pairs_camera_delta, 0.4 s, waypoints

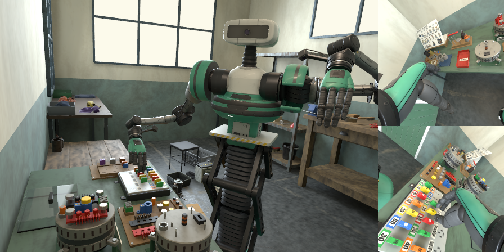R -220 193 1180, -5 99 14, 39 14 -91, 15, tips 15 32 124, 24 62 126, 6 62 125, -10 40 66, -22 39 60. L 363 -20 703, -6 97 22, 49 -16 86, 96, tips 15 12 123, 21 -106 124, 4 -106 125, -13 -107 122, -28 -104 102. Base. Camera 554, 6 -97 -22

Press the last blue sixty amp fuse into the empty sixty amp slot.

R: position x=-87 y=-34 z=+125 rotation rx=+0.7 ry=-1.4 rz=-0.7 thumb thumb_x=+0 thumb_y=+0 thumb_z=+0 index index_x=+0 index_y=+1 index_z=+0 middle middle_x=+0 middle_y=-1 middle_z=+0 ring ring_x=+0 ring_y=+0 ring_z=-1 little little_x=+0 little_y=+0 little_z=+0 | L: position x=+0 y=+0 z=+0 | base forward=+0 left=+0 turn_left=+0.0
